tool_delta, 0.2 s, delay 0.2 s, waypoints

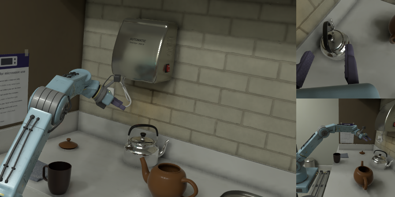R -63 381 1455, 85 48 20, 22 1 -97, 60. Base. Camera 1524, 2 23 97, 99 -10 0

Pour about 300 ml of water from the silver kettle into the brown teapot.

done
